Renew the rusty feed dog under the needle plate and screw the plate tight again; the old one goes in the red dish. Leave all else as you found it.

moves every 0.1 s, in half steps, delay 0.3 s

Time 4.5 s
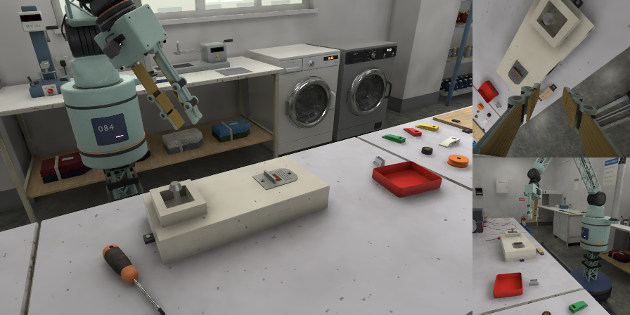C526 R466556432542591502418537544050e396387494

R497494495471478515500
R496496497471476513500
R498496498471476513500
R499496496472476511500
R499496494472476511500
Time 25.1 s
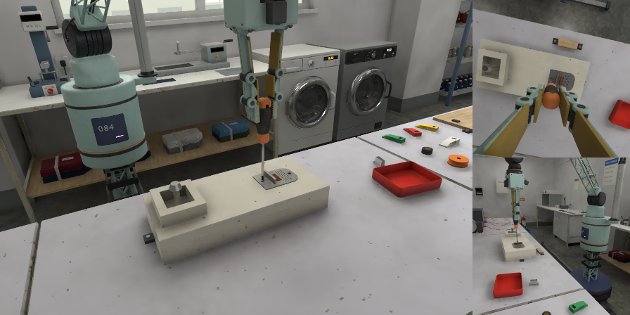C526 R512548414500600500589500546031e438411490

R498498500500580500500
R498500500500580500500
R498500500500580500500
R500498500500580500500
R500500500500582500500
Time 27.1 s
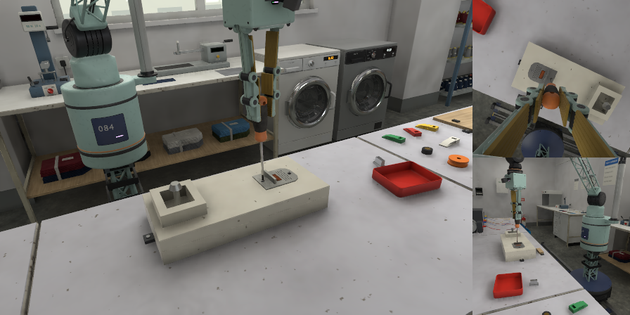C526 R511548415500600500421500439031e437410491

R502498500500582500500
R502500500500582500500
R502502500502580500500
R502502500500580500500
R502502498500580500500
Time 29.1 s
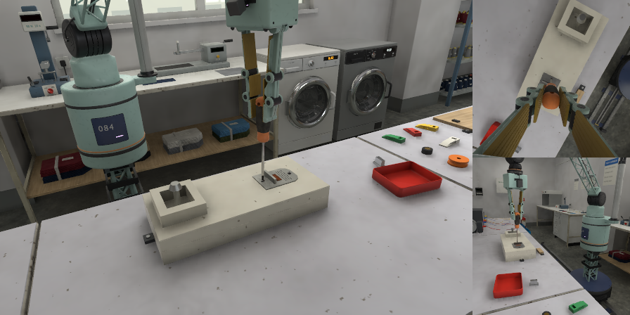C526 R512548415500600500427500568031e438411491

R500502500500416500500
R498502500500416500500
R498502500500416500500
R498502500500416500500
R500502500500416500500
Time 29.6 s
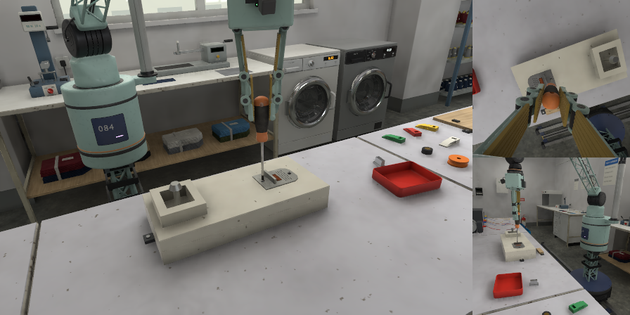C526 R512548415500600500400500496031e438410490

R500502500500416500500
R500502498500416500500
R498502498500416500500
R498502498500418500500
R500502500500418500500
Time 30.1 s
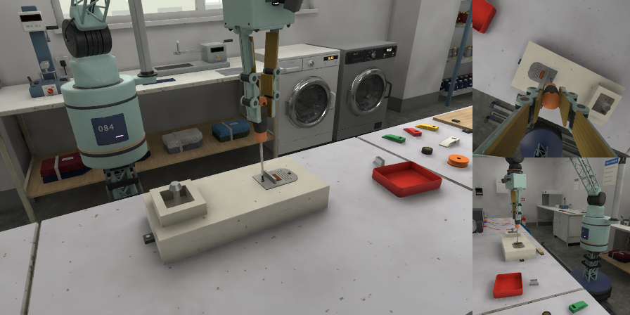C526 R511548415500600500432500427031e438410490

R500502498500416500500
R500502498500416500500
R500502498500416500500
R502502498500416500500
R502502500500416500500
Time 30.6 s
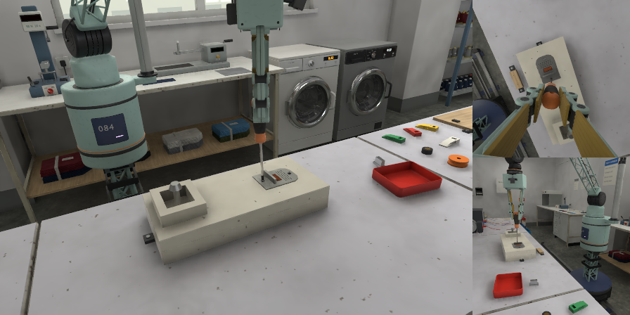C526 R511548415500600500504500400031e438410490

R500502500500418500500
R500502498500418500500
R502502498500416500500
R502502498500416500500
R502502500500416500500
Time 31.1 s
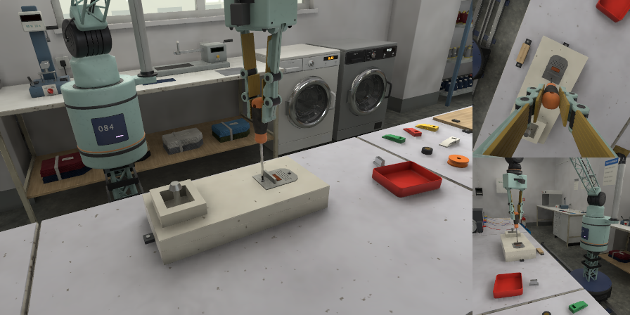C526 R511548414500600500573500431031e438411490

R502502500500416500500
R502502500500416500500
R502502500500418500500
R502502500500418500500
R500502500500434500500
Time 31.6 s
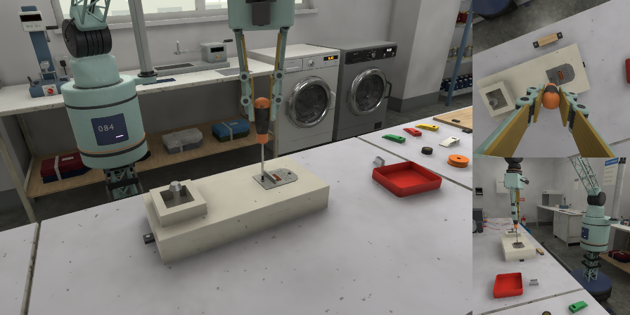C526 R512548414500600500600500503031e438411490

R500502500500468500500
hold
hold
R500502500500500500500
hold
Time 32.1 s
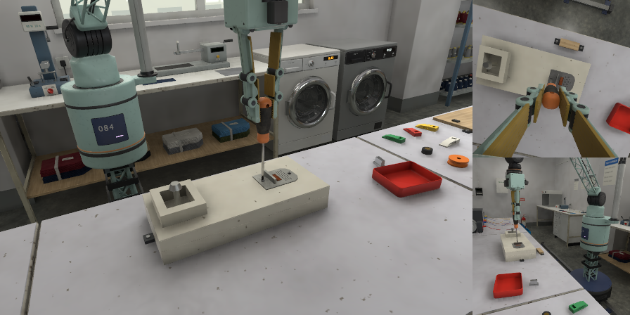C526 R512548414500600500585500553031e438411490

hold
R500498498500516500500
R500496498500536500500
R500496498500558500500
R500496500500572500500
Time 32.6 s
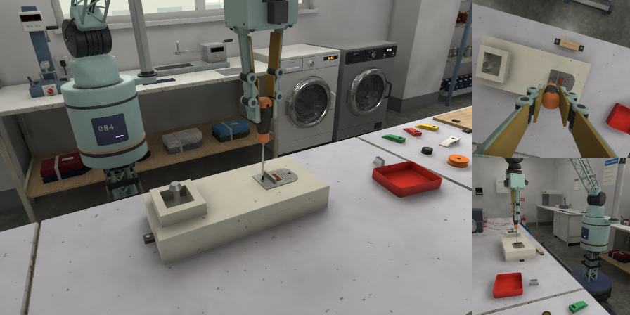C526 R512548414500600500585500553031e438411490

R498498500500580500500
R498498500500582500500
R498500500500580500500
R498500500500580500500
R498500500500582500500
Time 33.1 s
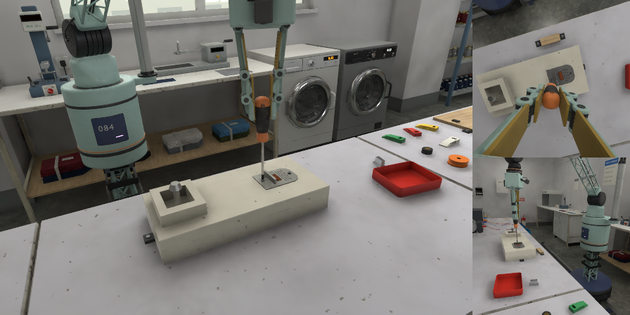C526 R512547414500600500600500494031e438411490

R500498502500582500500
R500498502500580500500
R500500502500580502500
R498500500500580500500
R500500502500582500500
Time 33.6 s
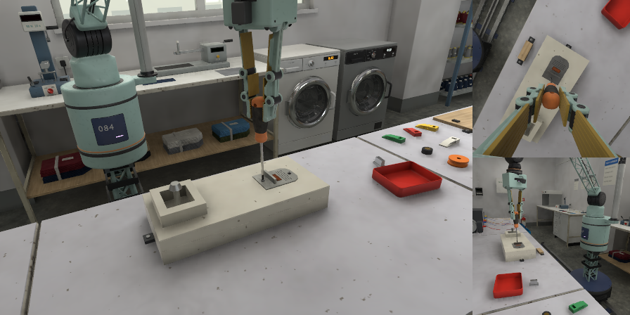C526 R511547414500600500569500427031e437410490

R498498502500582500500
R500500502500580500500
R500500502500580500500
R500500502500582500500
R500500502500582500500
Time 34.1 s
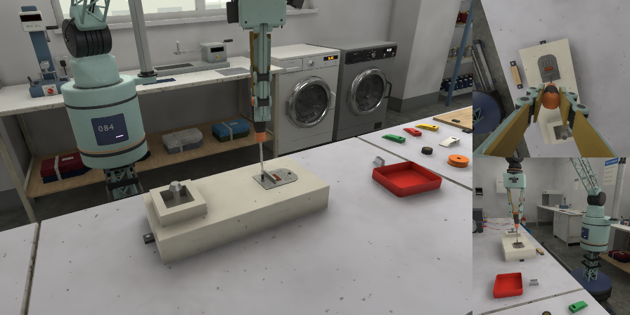C526 R511547415500600500507500400031e437410491

R500500502500580500500
R502500500500580500500
R502500500500580500500
R502500500502582500500
R502498502500582500500
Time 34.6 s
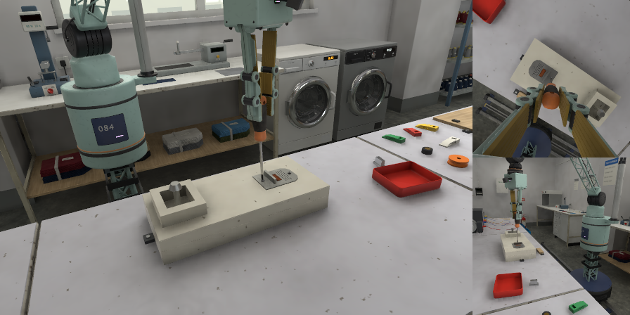C526 R511547415500600500431500427031e437410491

R502500500500580500500
R502498500500580500500
R500500500500582500500
R500500500500582500500
R502502500498580500500
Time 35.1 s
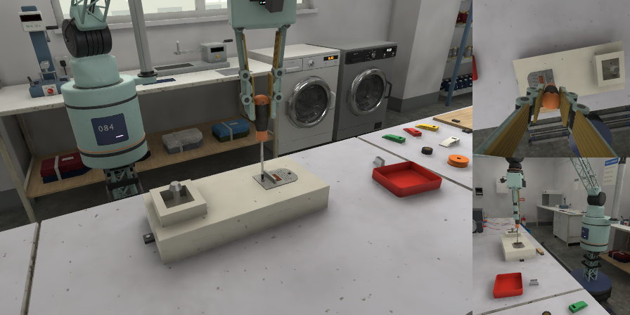C526 R512547415500600500400500495031e438410491

R502502498500580500500
R502504500500580500500
R500504498500582500500
R500504500500582500500
R500504498500564500500
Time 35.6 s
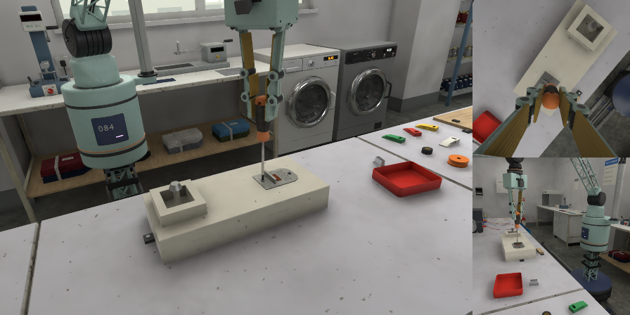C526 R512548415500600500424500565031e438410491

R500502500500530500500
hold
R500502500500500500500
hold
R500502500500480500500
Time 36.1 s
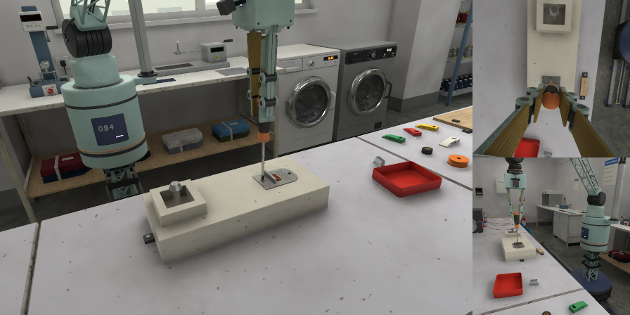C526 R512548415500600500466500594031e438411490

R500502500500448500500
R500502502500424500500
R500502502500416500500
R500502502500414500500
R498502500500414500500
R498502500500416500500
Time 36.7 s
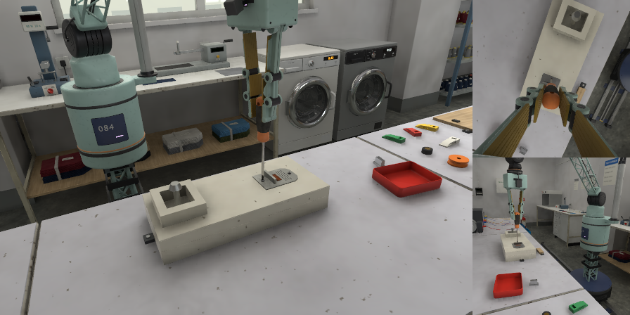C526 R512548415500600500432500574031e438411490

R498502500500416500500
R498502500500416500500
R498502500500416500500
R498502500500416500500
R500502500500416500500
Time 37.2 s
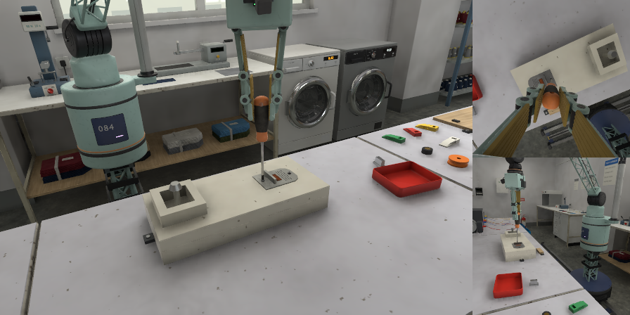C526 R512548415500600500400500504031e438410491

R500502500500416500500
R498502500500416500500
R498502498500416500500
R500502498500418500500
R500502498500418500500
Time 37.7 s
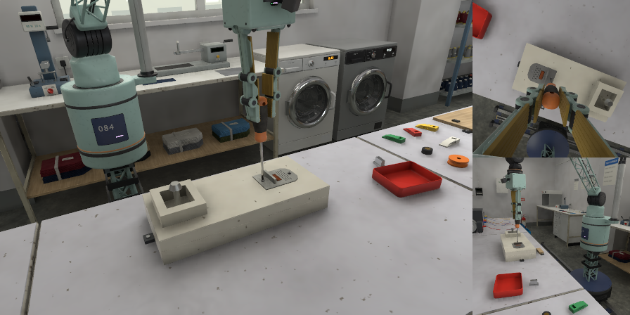C526 R511548415500600500427500432031e437410491

R500502500500416500500
R500502500500416500500
R500502498500416500500
R500502498500416500500
R500502498500416500500
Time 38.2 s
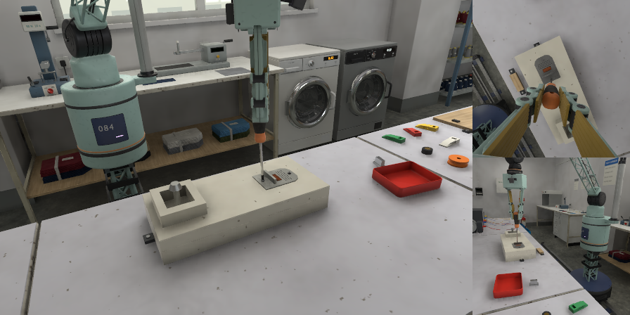C526 R511548415500600500496500400031e437410490

R502502498500418500500
R502502500500418500500
R502502500500416500500
R502502500500416500500
R502502498500416500500
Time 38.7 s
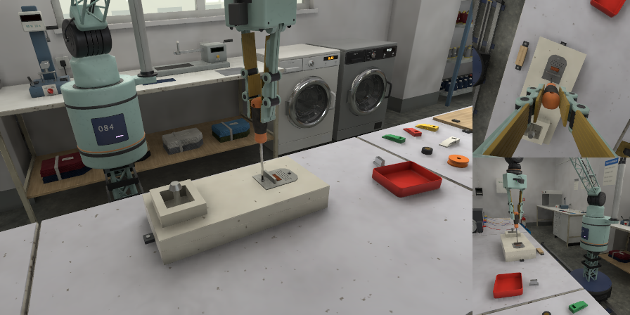C526 R511548414500600500567500426031e437411490

R502502498500416500500
R500502500500416500500
R502502500500418500500
R502502500500418500500
R502502500500422500500
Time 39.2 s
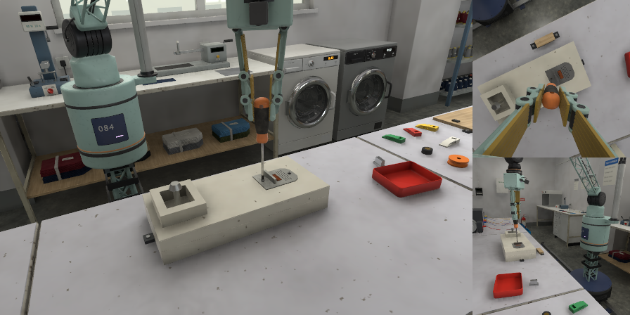C526 R512548414500600500600500495031e438411490

R500502500500450500500
hold
hold
hold
R500498500500516500500
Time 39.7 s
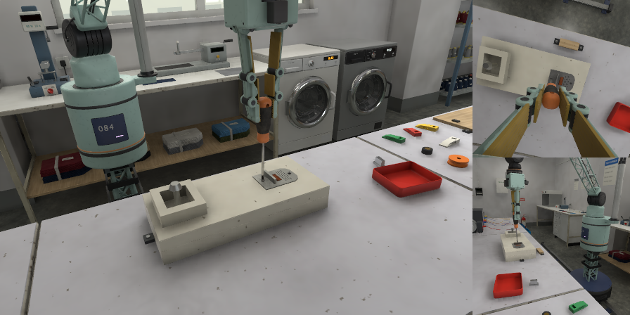C526 R512548414500600500585500553031e438411490

R500496498500534500500
R500494498500556500500
R500496500500572500500
R498498500500580500500
R498500500500582500500
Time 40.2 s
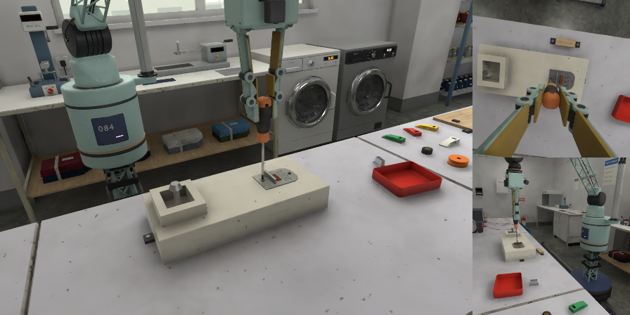C526 R512547414500600500593500538031e438411490

R498500500500582500500
R498500500500580500500
R498498500500580500500
R500498500500582500500
R500500502500582500500
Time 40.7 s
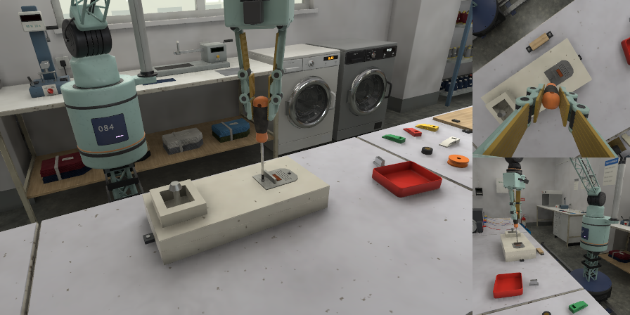C526 R511547414500600500594500465031e437410490

R500500502500580502500
R498500502500580500500
R500500502500580500500
R500500502500582500500
R500500502500582500500
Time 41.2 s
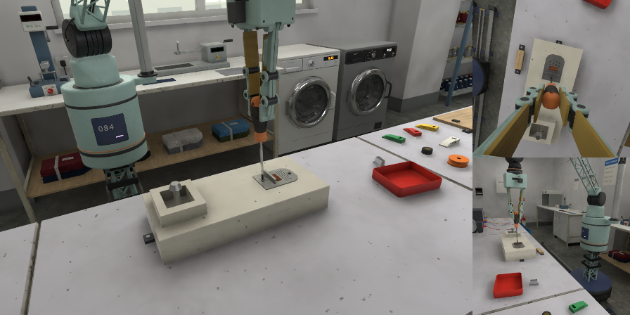C526 R511547414500600500544500410031e437410490

R500500502500580500500
R500498500500580500500
R500500500500582500500
R500500502500582500500
R502500502500580500500
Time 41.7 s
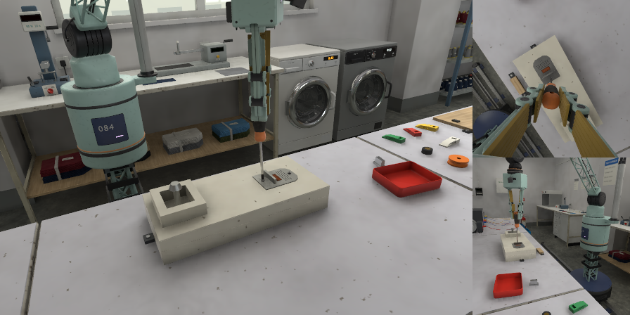C526 R511547415500600500470500405031e437410491

R502498502500580500500
R502500500500582500500
R500500500500582500500
R500500500500580500500
R502500500500580498500
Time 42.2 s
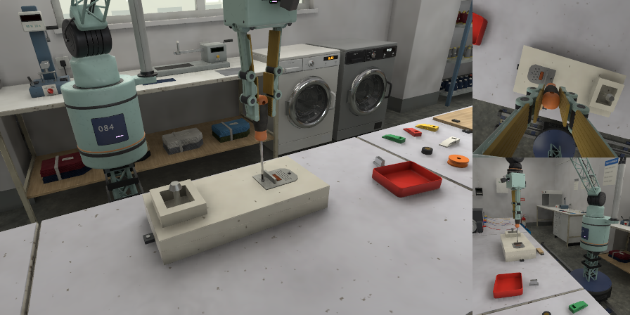C526 R511547415500600500413500451031e438410491

R502498500500582500500
R502500500500582500500
R502502500500580500500
R502504500500580500500
R500504498500580500500
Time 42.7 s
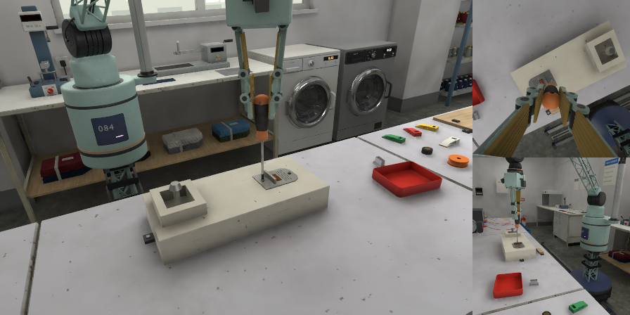C526 R512547415500600500403500525031e438410491

R500504498500582500500
R500504498500582500500
R500504500500564500500
R500502500500530500500
hold
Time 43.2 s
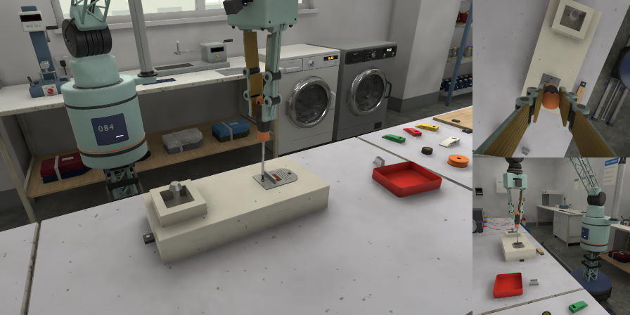C526 R512548415500600500447500585031e438411490

R500502500500500500500
hold
hold
R500502500500464500500
R500502500500430500500
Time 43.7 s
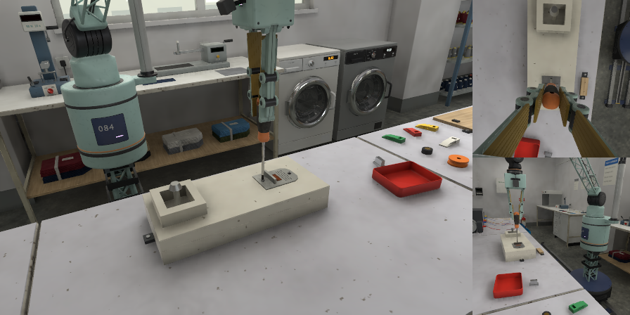C526 R512548415500600500466500594031e438411490

R500502502500416500500
R500502500500416500500
R498502502500416500500
R498502500500416500500
R498502500500416500500
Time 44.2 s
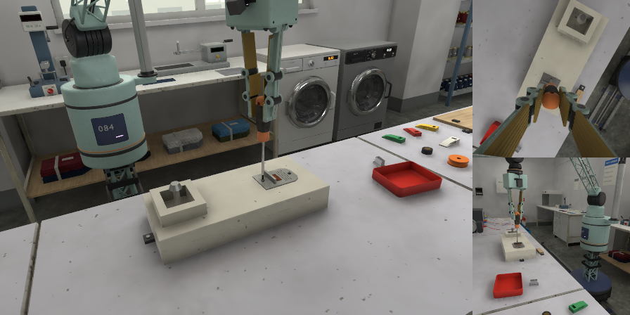C526 R512548415500600500426500568031e438410491

R500502500500416500500
R498502500500416500500
R498502500500416500500
R498502500500416500500
R500502500500418500500
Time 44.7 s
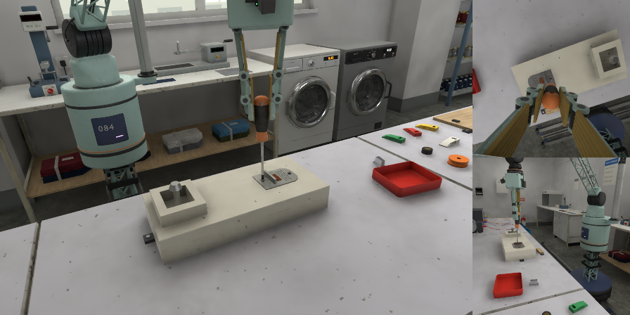C526 R511548415500600500400500496031e438410490

R500502500500418500500
R500502498500416500500
R498502498500416500500
R498502498500416500500
R500502498500416500500
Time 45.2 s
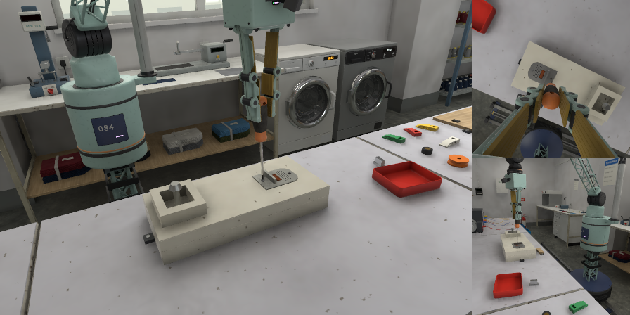C526 R511548415500600500432500427031e437410490

R500502500500418500500
R500502500500418500500
R500502500500416500500
R500502498500416500500
R500502498500416500500
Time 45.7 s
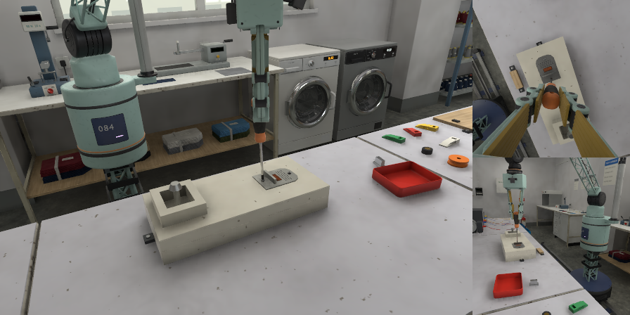C526 R511548415500600500503500400031e437410490

R502502498500416500500
R502502498500418500500
R502502500500418500500
R500502500500416500500
R502502500500416500500
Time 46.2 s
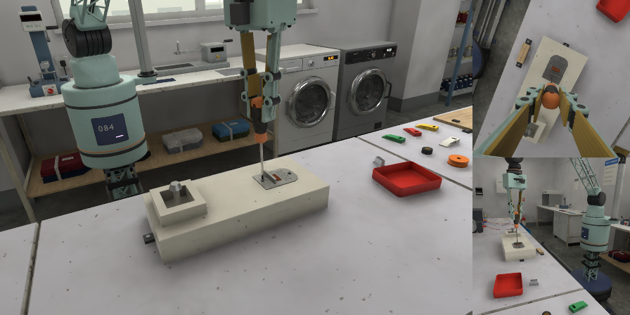C526 R511548414500600500573500432031e437411490

R502502498500416500500
R502502500500416500500
R502502500500418500500
R502502500500418500500
R502502500500434500500
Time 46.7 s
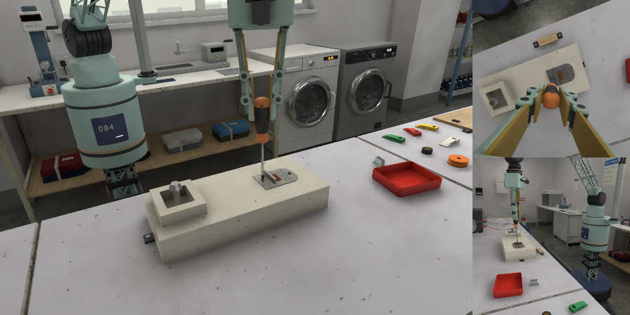C526 R512548414500600500600500503031e438411490

R500502500500468500500
hold
hold
R500498498500516500500
R500496498500534500500
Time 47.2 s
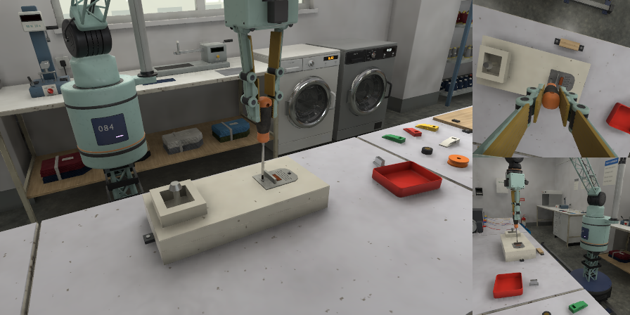C526 R512548415500600500585500553031e438411490

R500496498500556500500
R498496498500574500500
R498498500500582500500
R498498500500580500500
R498500500500580500500
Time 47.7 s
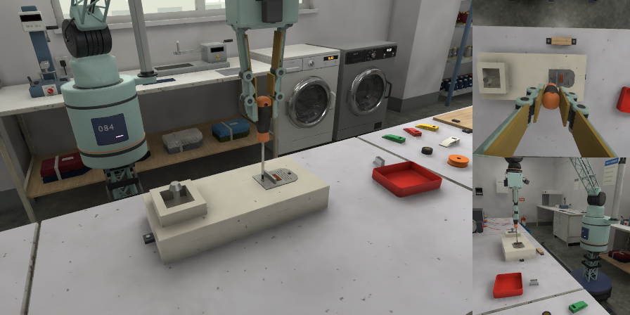C526 R512547414500600500597500525031e438411490

R498500500500582500500
R500500502500582500500
R500498502500580500500
R500498502500580500500
R498500500500580500500
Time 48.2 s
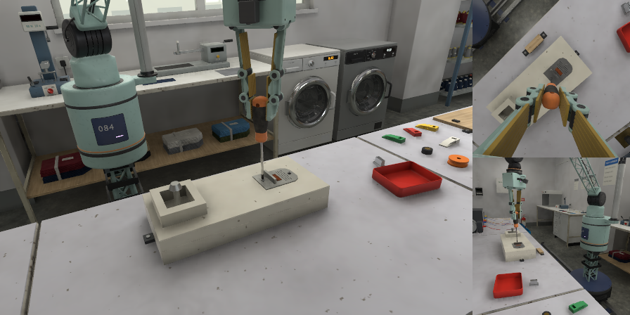C526 R511547414500600500587500451031e437410490

R498500500500580500500
R500500502500582500500
R500500502500582500500
R500500502500582500500
R500500502500580500500
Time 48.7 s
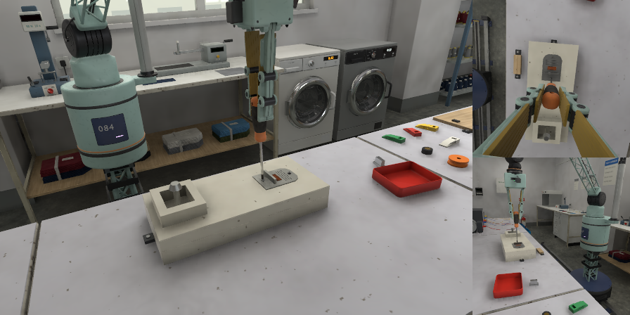C526 R511547414500600500530500405031e437410490

R500498502500580500500
R500500502500580500500
R500500502502582500500
R502500502500582500500
R502500500500580500500
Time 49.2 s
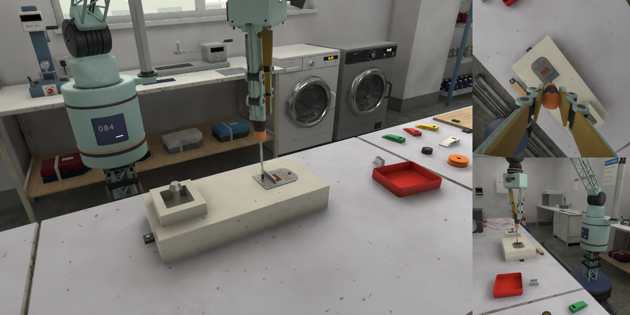C526 R511547415500600500456500410031e437410491

R502500500500580500500
R500500500500582500500
R502500500500582500500
R502498500500580500500
R502500500500580500500
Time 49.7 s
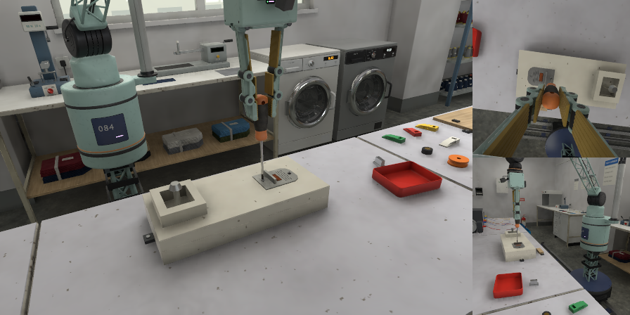C526 R511547415500600500406500465031e437410491

R502500500500582500500
R502500500500582500500
R502502500500580500500
R500504500500580500500
R500504500500582500500
